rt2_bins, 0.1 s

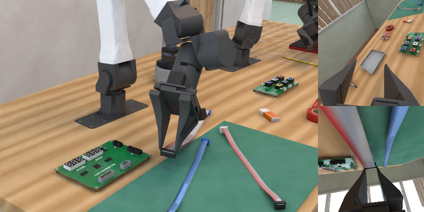R 330 -407 846, 23 -71 -67, 94 33 -2, 29. L 301 387 931, 71 -59 -37, -68 -45 -58, 75. Camera 808 -1002 1242, -60 70 -38, 75 66 2

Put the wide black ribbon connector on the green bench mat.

0 130 129 123 129 127 133 190 128 128 128 128 128 128 0
